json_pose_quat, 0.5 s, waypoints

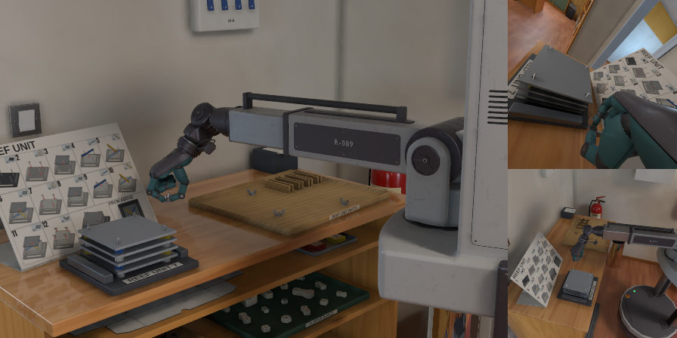R 752 -71 111, 0 0 -100, 75 67 0, 0, tips 18 35 104, 19 60 104, 7 32 73, -8 28 67, -17 31 59. Base. Camera -170 1301 627, 43 -87 -25, -90 -44 -1
{"arm": {"position": [0.752, -0.071, 0.111], "rotation": [0.001, 0.408, 0.913, 0.000], "gripper": 0.000, "thumb": [0.018, 0.035, 0.104], "index": [0.019, 0.060, 0.104], "middle": [0.007, 0.032, 0.073], "ring": [-0.008, 0.028, 0.067], "little": [-0.017, 0.031, 0.059]}, "base": [0.000, 0.000, 0.000]}

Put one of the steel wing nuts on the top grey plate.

{"arm": {"position": [0.822, 0.090, 0.122], "rotation": [0.001, 0.155, 0.988, 0.009], "thumb": [0.018, 0.037, 0.103], "index": [0.020, 0.055, 0.102], "ring": [-0.008, 0.028, 0.065], "little": [-0.016, 0.031, 0.060]}}
